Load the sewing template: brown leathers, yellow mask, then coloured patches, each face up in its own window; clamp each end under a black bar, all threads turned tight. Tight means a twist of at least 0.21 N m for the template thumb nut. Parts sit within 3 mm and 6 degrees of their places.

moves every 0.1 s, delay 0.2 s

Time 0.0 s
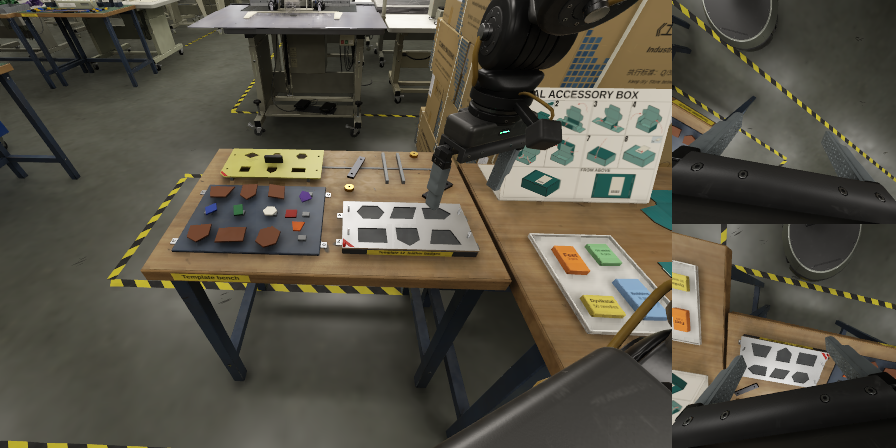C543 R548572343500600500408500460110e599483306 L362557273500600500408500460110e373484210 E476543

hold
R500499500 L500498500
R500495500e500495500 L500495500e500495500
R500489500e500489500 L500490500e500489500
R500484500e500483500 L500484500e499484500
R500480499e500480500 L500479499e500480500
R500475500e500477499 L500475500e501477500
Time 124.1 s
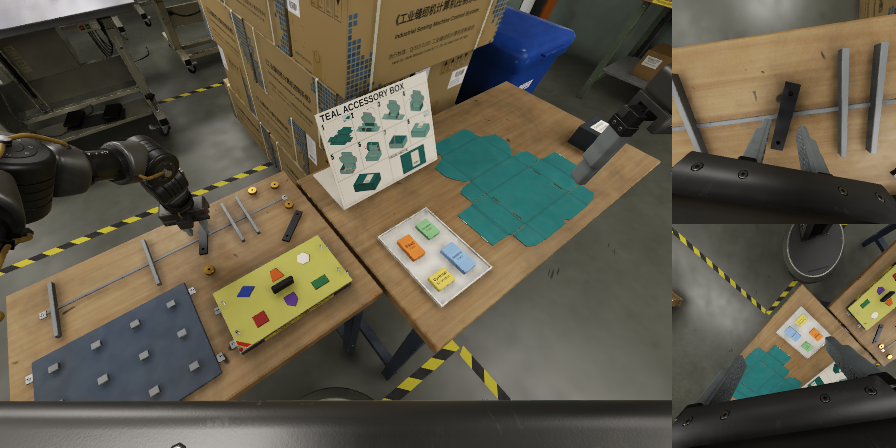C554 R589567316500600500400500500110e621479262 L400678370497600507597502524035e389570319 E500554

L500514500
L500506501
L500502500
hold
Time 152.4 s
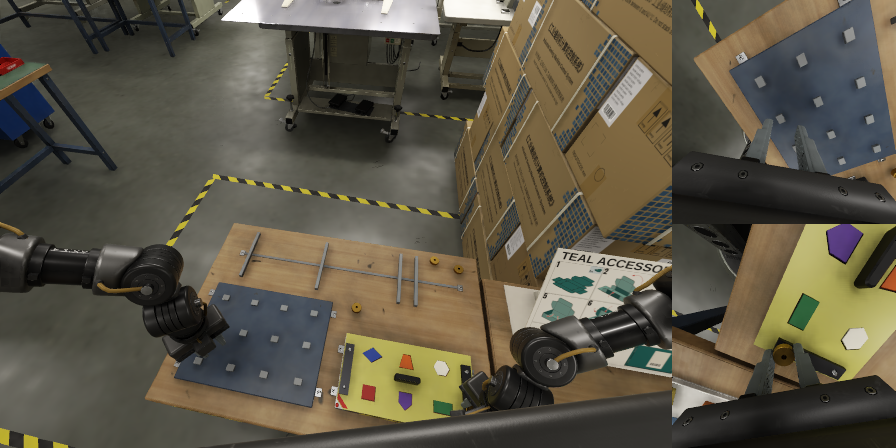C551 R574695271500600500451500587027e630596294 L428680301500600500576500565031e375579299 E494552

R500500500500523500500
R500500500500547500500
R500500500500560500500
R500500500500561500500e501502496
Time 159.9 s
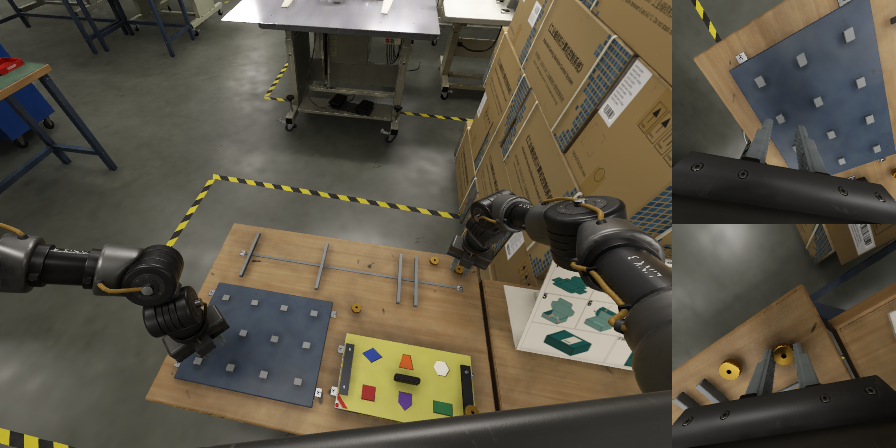C551 R595706367500600500587500450026e597594321 L428680301500600500576500565031e375579299 E494552

R493486469500465500500
R490489456500454500500e536474490
R489491449499449500500
R488491446499447501500
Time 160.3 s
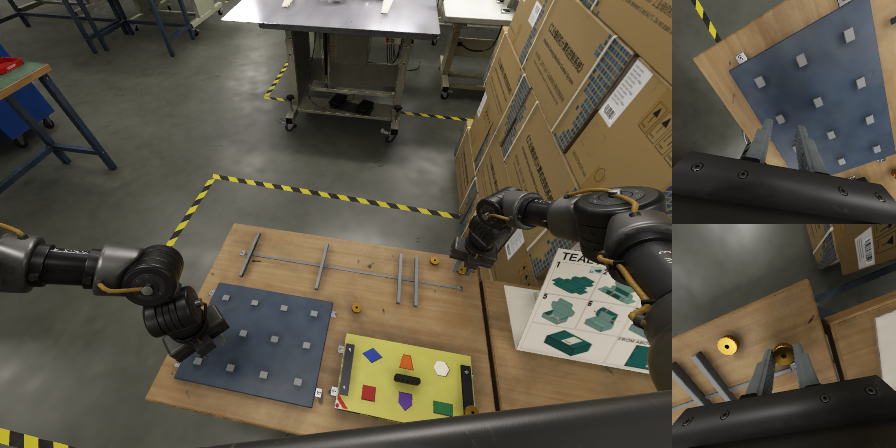C551 R593700361501600500597499474026e608587319 L428680301500600500576500565031e375579299 E494552

R487492446499448501500e525488486
R487492446499447501500e521491487
R487493445499447500500e520498484
R488492446499446500500e517500485
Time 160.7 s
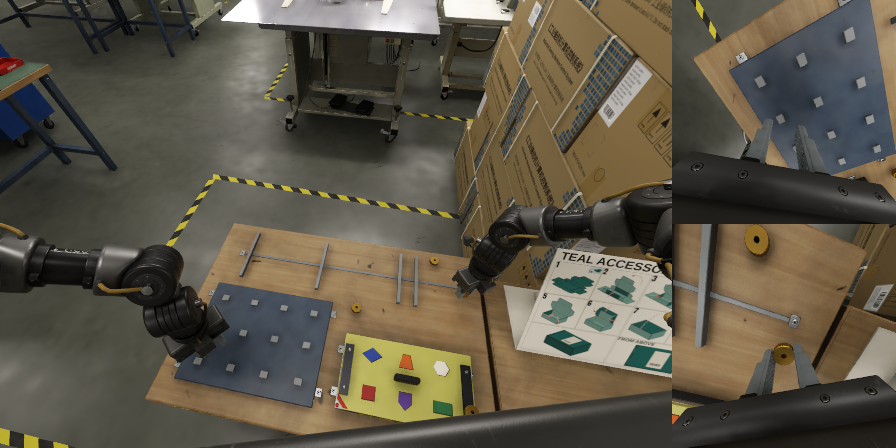C551 R589696341500600501590499545026e619579315 L428680301500600500576500565031e375579299 E494552

R488492445499446500500e516503484
R488492447500447500500e512504486
R487492448500448500500e511507486
R488494451499451500500e509510487
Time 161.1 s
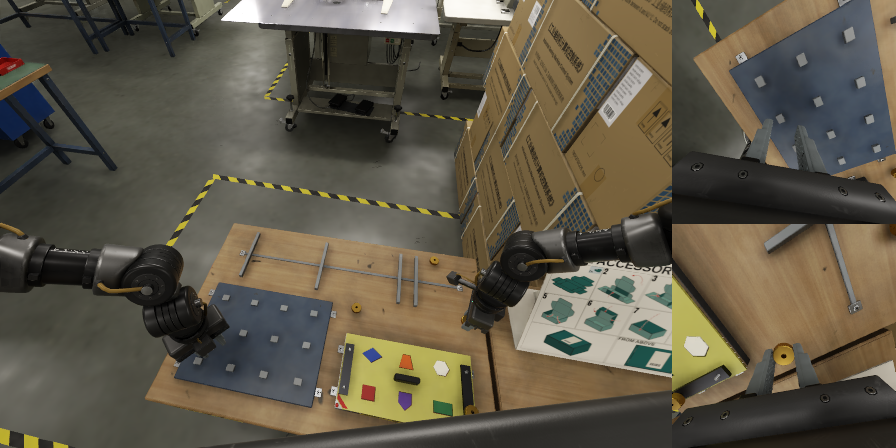C551 R584693319500600500535500594026e626578309 L428680301500600500576500565031e375579299 E494552

R491496459499456500500e505509491
R495503474499469500500e500508496
R497509488500482500500e497508499
R499509497500493500500e498505500
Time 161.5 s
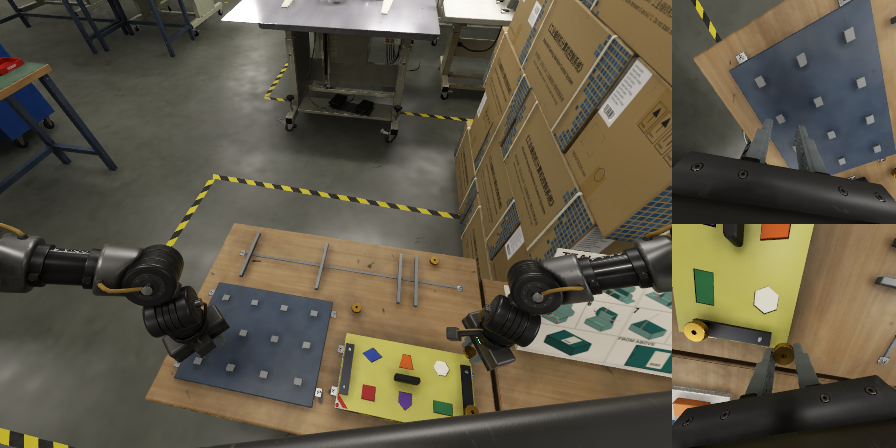C551 R580690300500600500469500595026e630582304 L428680301500600500576500565031e375579299 E494552

hold
hold
R500500500
hold
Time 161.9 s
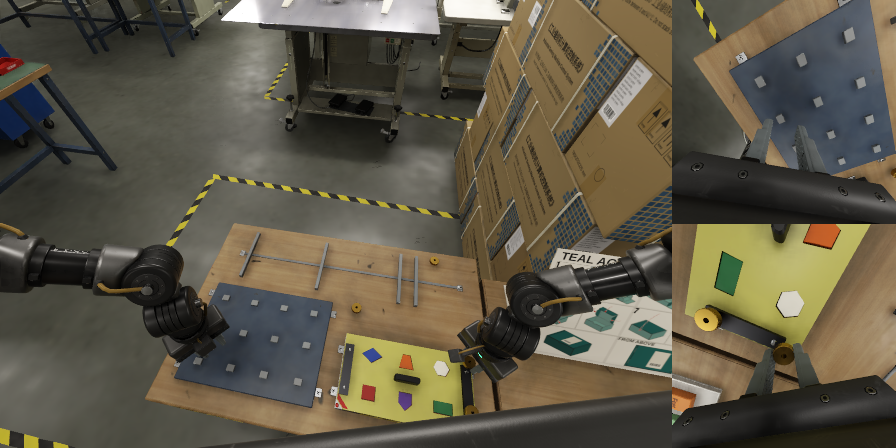C551 R579693296500600500454500589026e629584303 L428680301500600500576500565031e375579299 E494552

R499500497
R498500492
R498501489
R498503490
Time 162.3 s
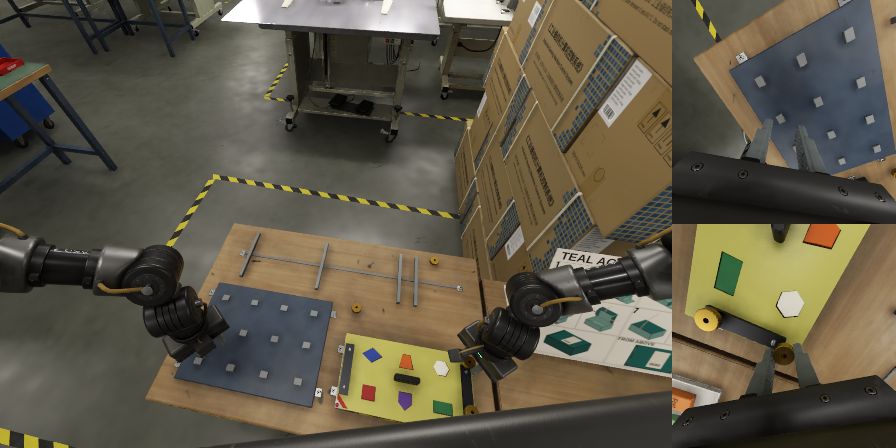C551 R579693296500600500454500589026e629584304 L428680301500600500576500565031e375579299 E494552

R499505493
R499506497
R500505500
hold
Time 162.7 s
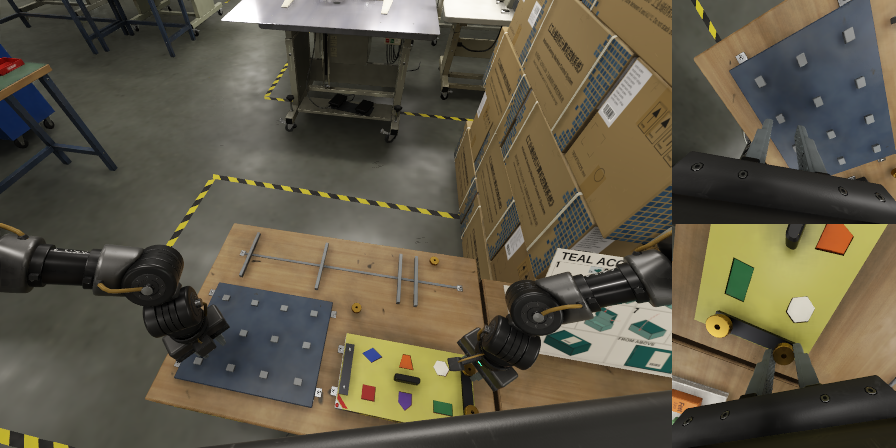C551 R578694292500600500454500589026e629586303 L428680301500600500576500565031e375579299 E494552

hold
R500501500500523501500
R500501500500546501500
R500501500500560500500
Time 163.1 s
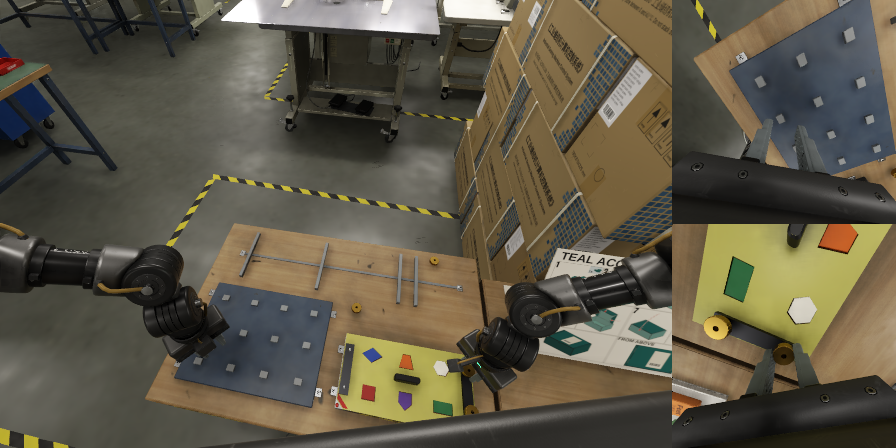C551 R578696292501600500454500589026e628587303 L428680301500600500576500565031e375579299 E494552

R500501500500561500500e502504495
R500501501500562500500
R500501501500561500500
R500501501500562500500
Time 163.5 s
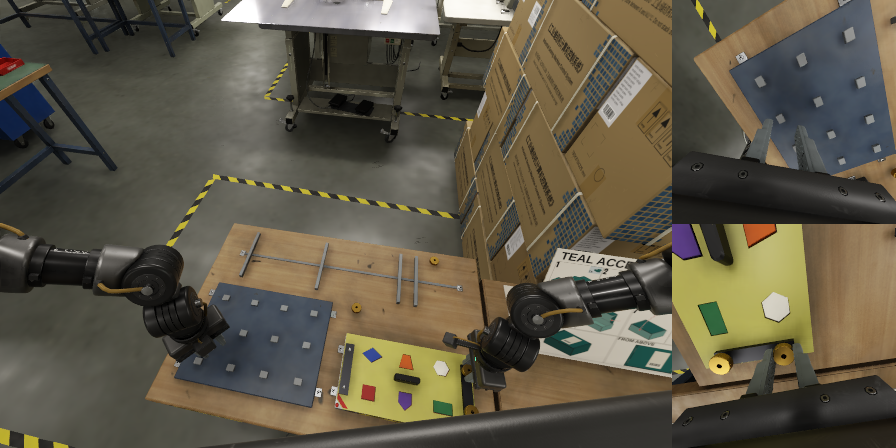C551 R578696292500600500523500597025e630588300 L428680301500600500576500565031e375579299 E494552

R500501501500562500500
R500501501500562500500e500504496
R500501501500561500500
R500501501500561500500
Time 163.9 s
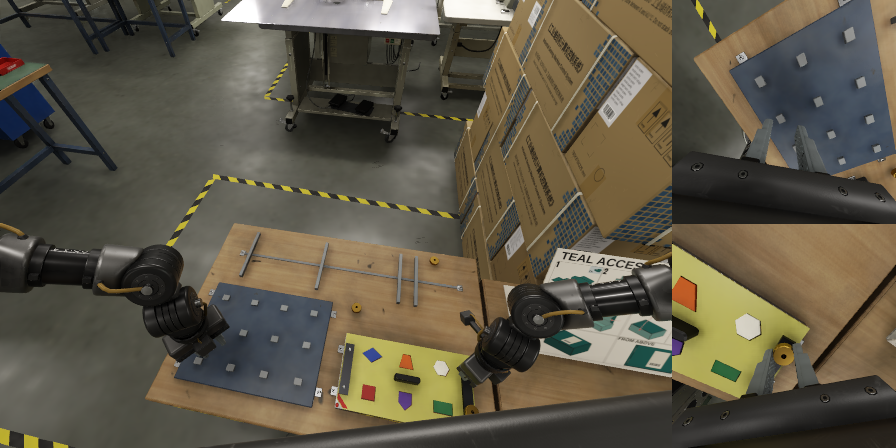C551 R578696292500600500588500547025e632590297 L428680301500600500576500565031e375579299 E494552

R500501501500562500500
R501501501500561500500
R501501501500561500500e501503496
R501501501500561500500
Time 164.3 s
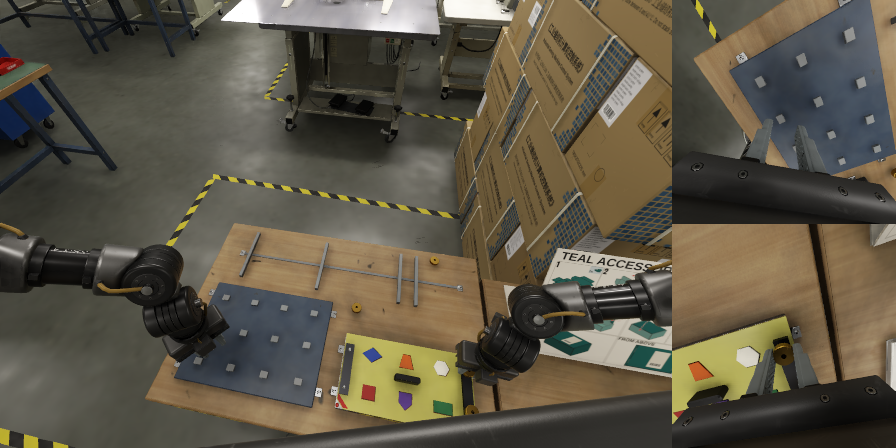C551 R578696292500600500594500465025e633592294 L428680301500600500576500565031e375579299 E494552

R501501501500561500500
R501501501500561500500
R501501501500561500500
R501501501500561500500e500503497
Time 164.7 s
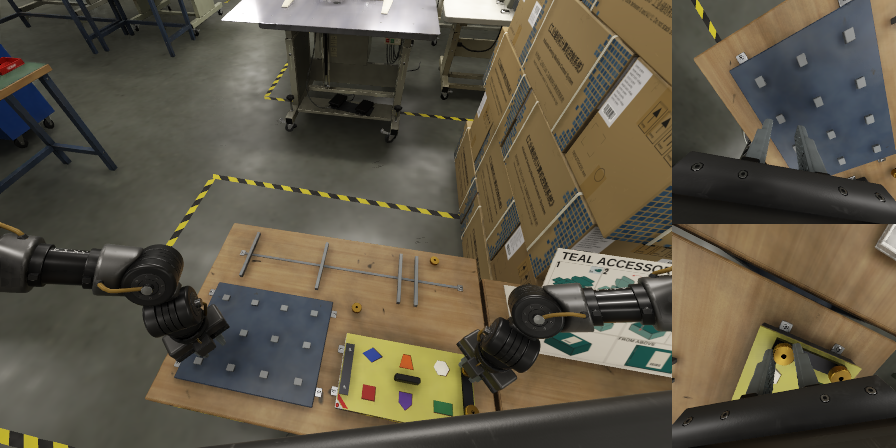C551 R578695292500600500536500407025e633593292 L428680301500600500576500565031e375579299 E494552

R501501501499562500500
R501501500499561500500
R501501500500561500500
R501501500500561500500
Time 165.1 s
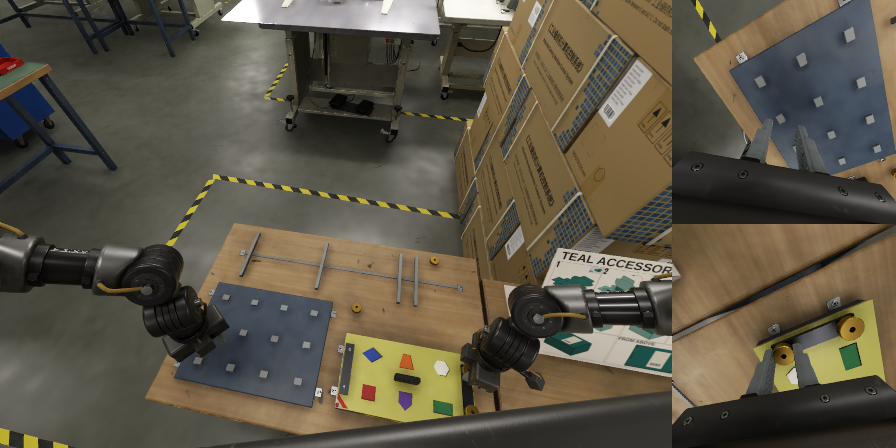C551 R578695292500600500454500411025e634594290 L428680301500600500576500565031e375579299 E494552

R501501500500561500500e500503496
R501501500500562500500
R501501500500557500515
R501501500500537500500
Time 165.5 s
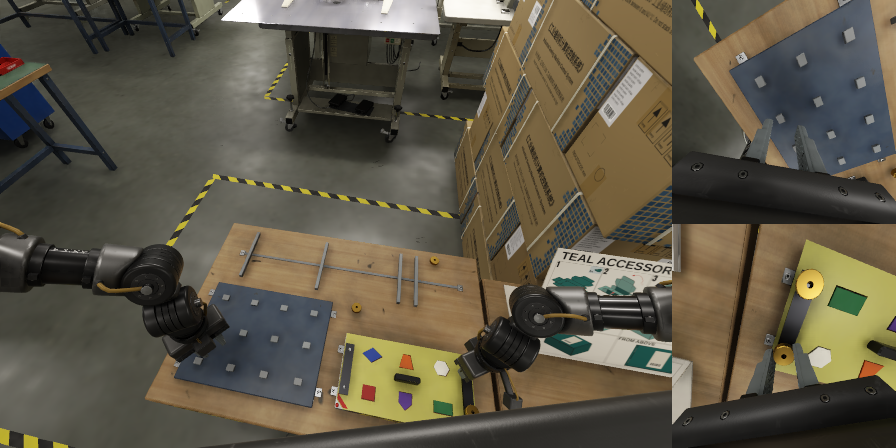C551 R578695292500600500403500475025e634596288 L428680301500600500576500565031e375579299 E494552

R500501500500516500500
R500501500
hold
hold
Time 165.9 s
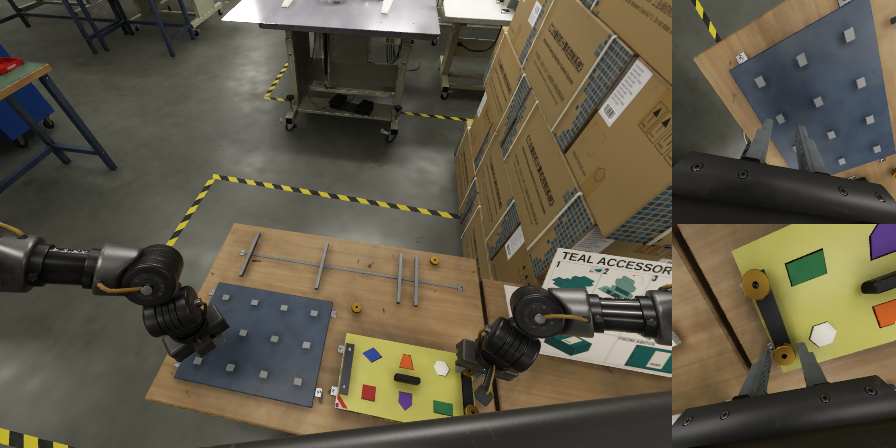C551 R578696292500600500404500529040e635597286 L428680301500600500576500565031e375579299 E494552

R500492500
R500485502500496500500
R500481514500483500500
R500483528500469500500
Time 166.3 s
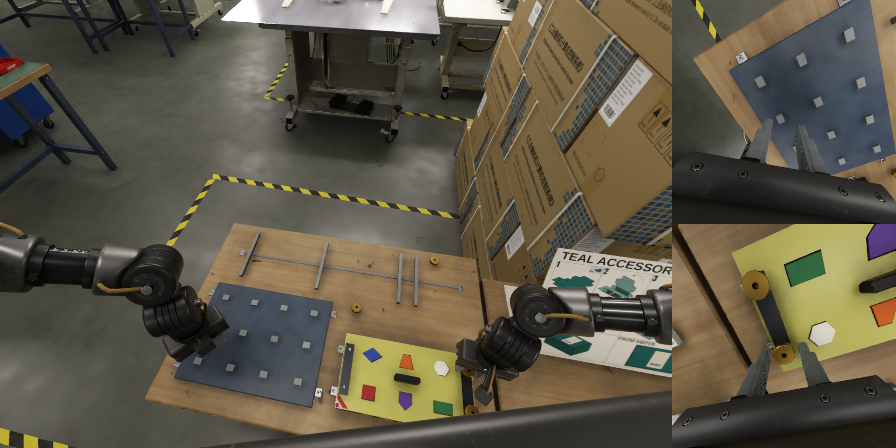C551 R578694292500600500404500529040e635596286 L428680301500600500576500565031e375579299 E494552

R499489543500459500500e490488524
R499497553500453499500e486490528
R499502558500450499500
R500504557500450500500
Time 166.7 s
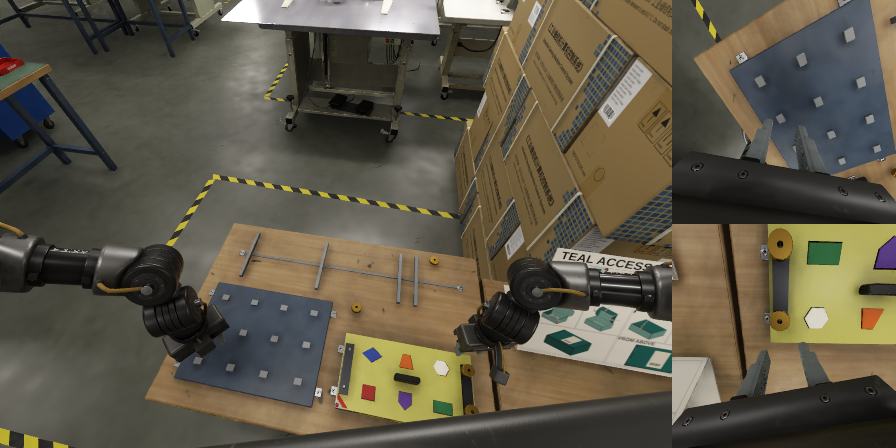C551 R578689305499600500401499485040e634592292 L428680301500600500576500565031e375579299 E494552

R500503557500450500500
R500503556500450500500
R499504556500450500500e474492529
R499504558501449500500e471491530
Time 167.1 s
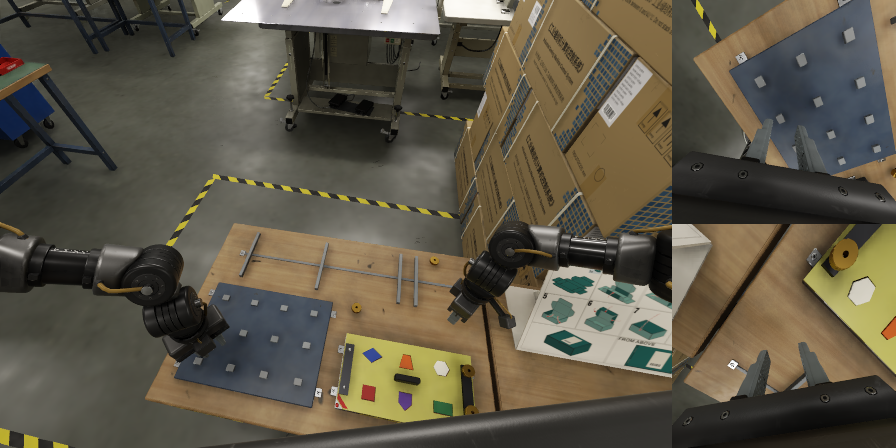C551 R578690328500600500434499425040e626590303 L428680301500600500576500565031e375579299 E494552

R499504557501450500500e468492530
R500504556501450500500e464493529
R500504557501450500500
R500504555501451500500
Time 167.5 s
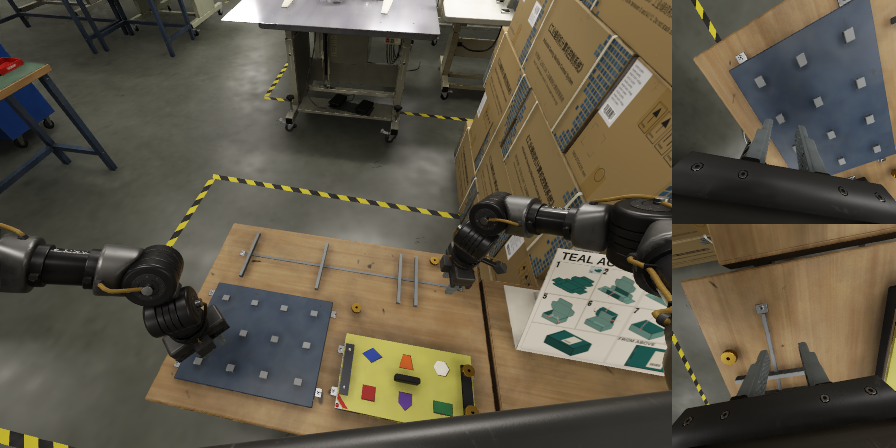C551 R578692351500600499498499400040e615587314 L428680301500600500576500565031e375579299 E494552

R500506547501455499500
R500509538501462499500
R501512523501475499500
R501514508500489500500
